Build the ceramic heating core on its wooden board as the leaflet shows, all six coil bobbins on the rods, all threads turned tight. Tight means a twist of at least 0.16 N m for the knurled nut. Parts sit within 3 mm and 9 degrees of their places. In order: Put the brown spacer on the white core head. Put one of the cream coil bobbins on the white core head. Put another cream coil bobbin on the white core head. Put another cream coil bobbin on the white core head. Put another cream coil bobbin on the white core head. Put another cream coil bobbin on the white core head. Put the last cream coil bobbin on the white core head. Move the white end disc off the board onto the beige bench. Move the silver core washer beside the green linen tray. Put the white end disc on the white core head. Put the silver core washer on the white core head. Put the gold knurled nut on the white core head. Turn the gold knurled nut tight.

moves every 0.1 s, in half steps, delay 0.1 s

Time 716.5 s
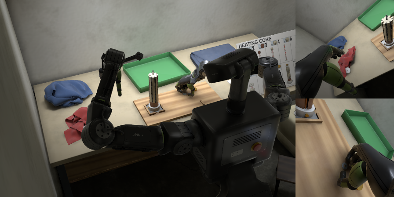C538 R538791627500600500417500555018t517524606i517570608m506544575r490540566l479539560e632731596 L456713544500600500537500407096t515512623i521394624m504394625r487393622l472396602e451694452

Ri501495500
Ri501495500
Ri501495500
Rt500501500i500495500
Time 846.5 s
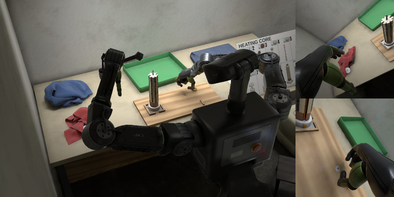C538 R538781627500600500417500555017t516524606i517570607m507543574r490540566l478539559e632726596 L456713544500600500537500407096t515512623i521394624m504394625r487393622l472396602e451694452

R502530497
R502538497
R501536498
R501528498
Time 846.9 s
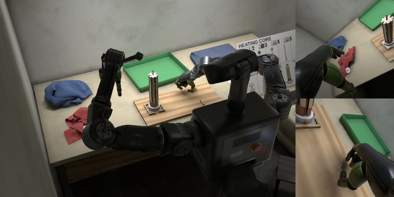C538 R538787627500600500417500555017t516524606i517570607m507543574r490540566l478539560e632730596 L456713544500600500537500407096t515512623i521394624m504394625r487393622l472396602e451694452

R503518500
R503508500
hold
hold
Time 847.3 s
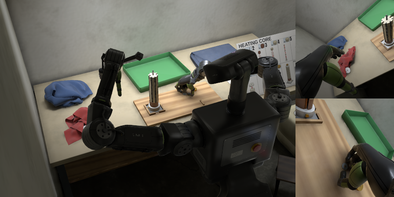C538 R538791627500600500417500555017t516524606i517570607m507543574r490540566l478539560e632731596 L456713544500600500537500407096t515512623i521394624m504394625r487393622l472396602e451694452

Rt501504500i501495500
hold
hold
Rt500503500i500495500
hold
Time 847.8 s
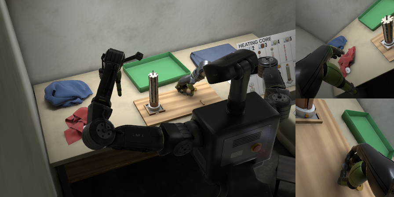C538 R538791627500600500417500555012t517528606i518565607m507543574r490540566l478539560e632731596 L456713544500600500537500407096t515512623i521394624m504394625r487393622l472396602e451694452

Ri500495500
Rt500502500i500495500
Rt501503500i501495500
Rt501504500i501495500
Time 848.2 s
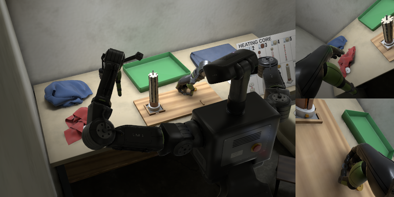C538 R538791627500600500417500555007t517530606i518560608m507543574r490540566l478539560e632731596 L456713544500600500537500407096t515512623i521394624m504394625r487393622l472396602e451694452

Rt500504500i500495500
Rt500504500i500495500
Rt500503500i501495500
Rt500503500
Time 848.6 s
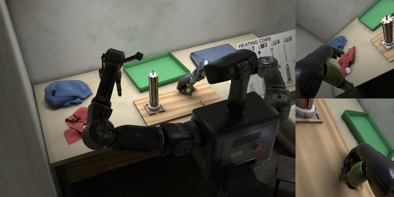C538 R538791627500600500417500555000t518535606i519554608m507543574r490540566l478539560e632731596 L456713544500600500537500407096t515512623i521394624m504394625r487393622l472396602e451694452

Rt500503500i500498500
Rt500503500
Rt500504500
Rt500505500
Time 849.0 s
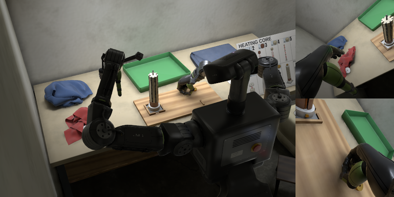C538 R538791627500600500417500555000t518538607i519551608m507543574r490540566l478539560e632731596 L456713544500600500537500407096t515512623i521394624m504394625r487393622l472396602e451694452

Rt500505500
Rt500502498i500497498m500500499l501500499
R503496500i501497498m500500498r500501499l501500498
R503486500t500497500i500502499m500500499
R503472500t500490500i499512500m500500501r500501500l500501500
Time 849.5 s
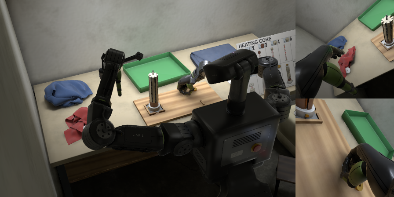C538 R538791627500600500417500555000t517540606i519551608m507543573r490540565l479539559e632731596 L456713544500600500537500407096t515512623i521394624m504394625r487393622l472396602e451694452

R501464498t500486500i498516500r500500501l500500501
R501462498i498516500e500476500 Le500502500
R501462498t500491501
R502468497t500496500i499504500
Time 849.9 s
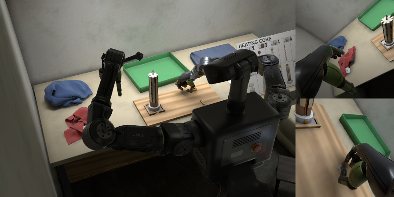C538 R538783627500600500417500555014t517527606i517568608m507543574r490540566l479539559e632726596 L456713543500600500537500407096t515512623i521394624m504394625r487393622l472396602e451694452

R504480498
hold
hold
hold
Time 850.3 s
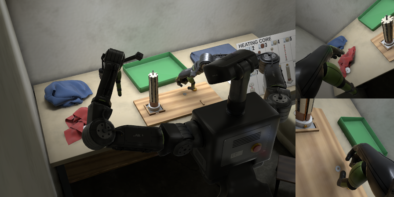C538 R538780627500600500417500555018t517524606i517570608m507543574r490540566l479539559e632726596 L456713544500600500537500407096t515512623i521394624m504394625r487393622l472396602e451694452

R501516498
R501532498
R503540500
R503538500
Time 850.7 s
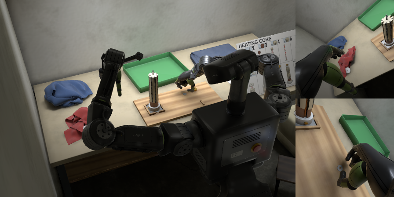C538 R538785627500600500417500555018t517524606i517570608m507543574r490540566l479539559e632727596 L456713543500600500537500407096t515512623i521394624m504394625r487393622l472396602e451694452

R503530500
R503518500
R503508500
hold
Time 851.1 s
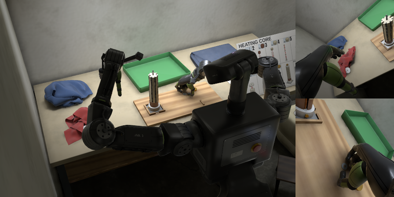C538 R538791627500600500417500555018t517524606i517570608m507543574r490540566l479539559e632731596 L456713544500600500537500407096t515512623i521394624m504394625r487393622l472396602e451694452

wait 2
Rt500505500i501495500
hold
Ri500495500
Ri500495500
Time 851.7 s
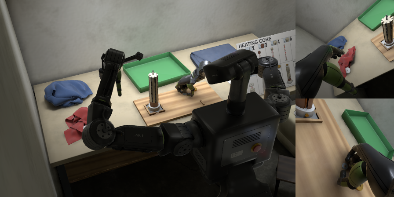C538 R538791627500600500417500555012t517528606i518566608m507543574r490540566l479539559e632731596 L456713544500600500537500407096t515512623i521394624m504394625r487393622l472396602e451694452

Rt500501500i500495500
Rt500497500i501495500
Rt500496500i501495500
Ri501495500
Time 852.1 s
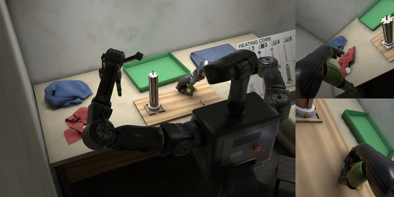C538 R538791627500600500417500555009t517528606i518560608m507543574r490540566l479539559e632731596 L456713544500600500537500407096t515512623i521394624m504394625r487393622l472396602e451694452

Ri501495500
Ri500495500
Ri500495500
Rt500501500i500499499
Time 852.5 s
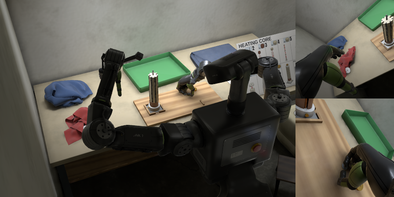C538 R538791627500600500417500555009t517525606i519555608m507543574r490540566l479539559e632731596 L456713544500600500537500407096t515512623i521394624m504394625r487393622l472396602e451694452

Rt500505499i500498498m500500498r500500498l500500499
Rt500506499i500497498m500500497r500500497l500500497
Rm500500497l501500497
Rt500504500i500499501m499500502r500500502l500500501
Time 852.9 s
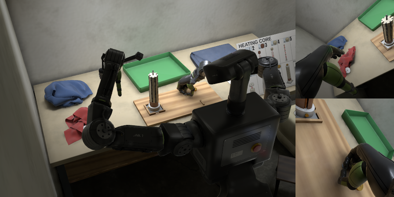C538 R538791627500600500417500555002t517530606i519551606m507543572r490540564l479539557e632731596 L456713544500600500537500407096t515512623i521394624m504394625r487393622l472396602e451694452

Rt500504501l500500503
Rt500504501
Rt500504500
Rt500505500
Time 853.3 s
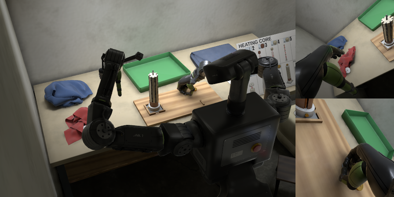C538 R538791627500600500417500555000t517535607i519551608m506543574r490540566l479539560e632731596 L456713544500600500537500407096t515512623i521394624m504394625r487393622l472396602e451694452

Rt500505500
Rt500505500
Rt500505500
Rt500501499i500498499
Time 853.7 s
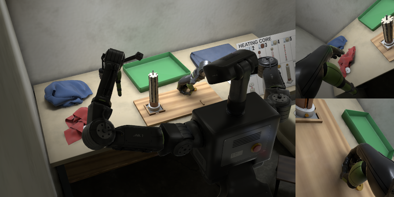C538 R538791627500600500417500555000t517540607i519552608m506543574r490540566l479539560e632731596 L456713544500600500537500407096t515512623i521394624m504394625r487393622l472396602e451694452

Rt501502498i501497498m500500498r500500498l500500498
R503490500t500500499i500498499
R503478500t500494500i499507500m500500499r500500499l500500499
R501468498t500488500i498516500m500500501r500500501l500500501
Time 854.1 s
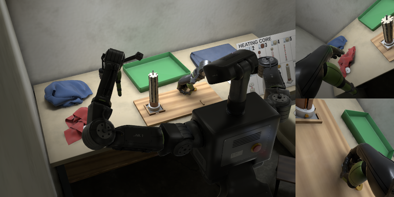C538 R538789627500600500417500555000t517539606i519552607m506543572r490540565l478539558e632730596 L456713544500600500537500407096t515512623i521394624m504394625r487393622l472396602e451694452

R501462498t499486501i498517500m500500502e502478501
R503462500t500489501i499512500e500474500 Le500498500
R503466500t500494501
R502474497t500497499
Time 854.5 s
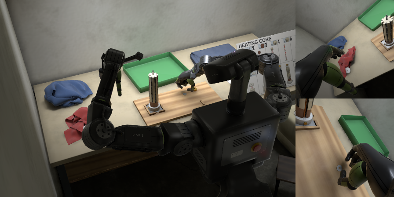C538 R538782627500600500417500555017t517525607i517569608m506543574r490540566l478539559e632726596 L456713544500600500537500407096t515512623i521394624m504394625r487393622l472396602e451694452

Rt500499499
hold
hold
R503516500
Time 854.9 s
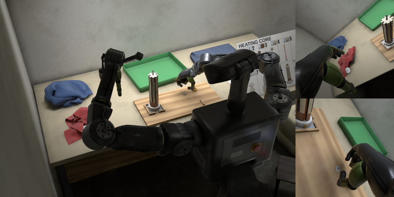C538 R538780627500600500417500555018t517524606i517570608m506543574r490540566l478539559e632725596 L456713544500600500537500407096t515512623i521394624m504394625r487393622l472396602e451694452

R503532500
R503540500
R502536501
R502530501
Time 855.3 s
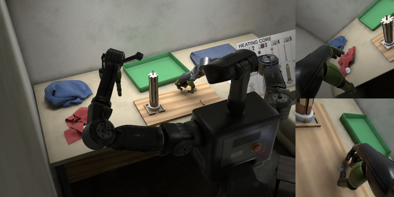C538 R538787627500600500417500555018t517524606i517570608m506543574r490540566l478539559e632728596 L456713544500600500537500407096t515512623i521394624m504394625r487393622l472396602e451694452

R503518500
R504508498
hold
hold
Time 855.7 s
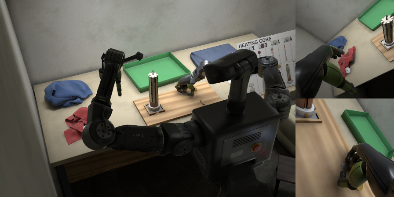C538 R538791627500600500417500555018t517524606i517570608m506543574r490540566l478539559e632731596 L456713543500600500537500407096t515512623i521394624m504394625r487393622l472396602e451694452

hold
Rt500505500i500495500
hold
Ri500495500
Ri500495500
Rt500501500i500495500
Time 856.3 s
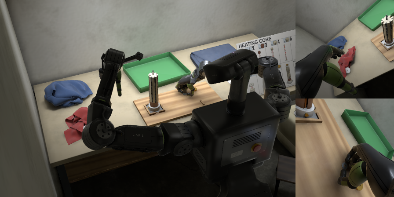C538 R538791627500600500417500555011t517528606i518565608m506543574r490540566l478539559e632731596 L456713544500600500537500407096t515512623i521394624m504394625r487393622l472396602e451694452

Rt500497500i501495500
Ri501495500
Ri501495500
Ri500495500
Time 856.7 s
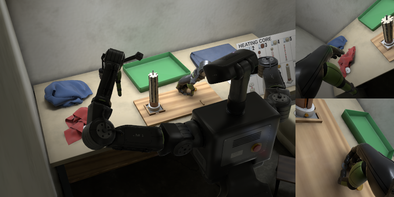C538 R538791627500600500417500555010t517526606i519559608m506543574r490540566l478539559e632731596 L456713544500600500537500407096t515512623i521394624m504394625r487393622l472396602e451694452

Ri500495500
Ri500495500
Rt500501500i500499499
Rt500504499i500497498m500501498r500500499l501500499
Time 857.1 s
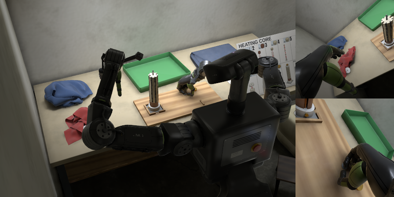C538 R538791627500600500417500555007t517526606i519553608m506543574r490540566l478539559e632731596 L456713544500600500537500407096t515512623i521394624m504394625r487393622l472396602e451694452

Rt501505499i501497498m500500497r500500497l501500497
Rm500500497
Rt500504501i500499501m500500502r500500501l500500501
Rt500504501
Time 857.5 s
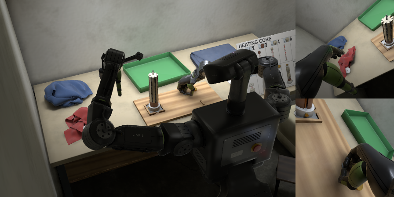C538 R538791627500600500417500555002t518531605i520551606m506543571r491540563l479539557e632731596 L456713544500600500537500407096t515512623i521394624m504394625r487393622l472396602e451694452

Rt500504501
Rt500505500l500500501
Rt500505500
Rt500505500
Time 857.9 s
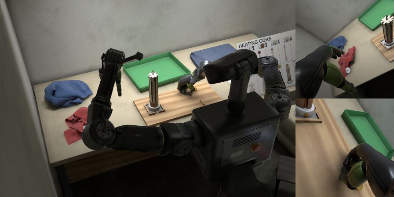C538 R538791627500600500417500555000t518536607i519551608m506543574r491540566l479539559e632731596 L456713544500600500537500407096t515512623i521394624m504394625r487393622l472396602e451694452

Rt500505500
Rt500505500
Rt500501499i500498499
Rt500502498i500496498m500500498r500500498l500501498
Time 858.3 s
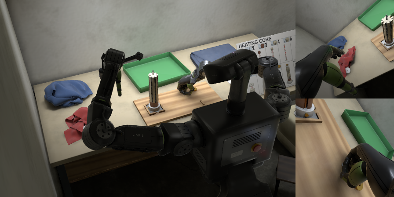C538 R538791627500600500417500555000t517540607i519552608m506543574r491540566l479539559e632731596 L456713544500600500537500407096t515512623i521394624m504394625r487393622l472396602e451694452

R501492498t500500498i500498498
R501478498t500494500i499507500m500500499r500500499l500500499
R501466498t500487500i498516500m500500501r500500501l500500501
R503462500t499485500i498517500m500500502r499500502
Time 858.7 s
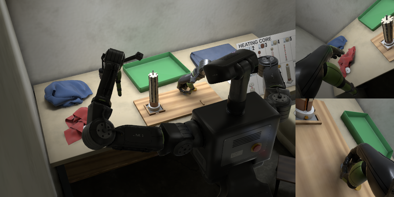C538 R538789627500600500417500555000t517537606i519554607m506543573r491540564l478539558e632730596 L456713544500600500537500407096t515512623i521394624m504394625r487393622l472396602e451694452

R503462500t500490500i499512500
R503466500t499495500i499506500r500500501l501500501
R503474500t500498500
Re497488500
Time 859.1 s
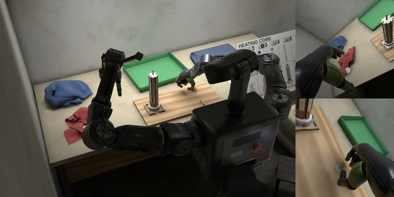C538 R538781627500600500417500555017t517525606i517570608m506543574r490540566l479539559e632727596 L456713544500600500537500407096t515512623i521394624m504394625r487393622l472396602e451694452

R501494498
hold
hold
R501516498
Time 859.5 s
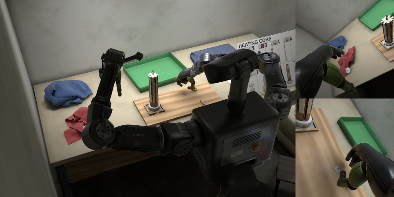C538 R538780627500600500417500555018t517524606i517570608m506543574r490540566l479539559e632725596 L456713544500600500537500407096t515512623i521394624m504394625r487393622l472396602e451694452

R501534498
R504542498
R503538500
R503528500
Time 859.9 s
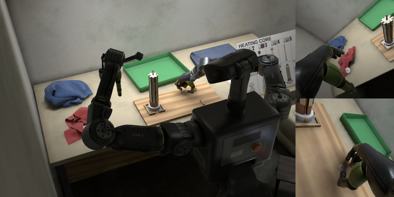C538 R538789627500600500417500555018t517524606i517570608m506543574r490540566l479539559e632730596 L456713544500600500537500407096t515512623i521394624m504394625r487393622l472396602e451694452

R501518498
hold
hold
hold
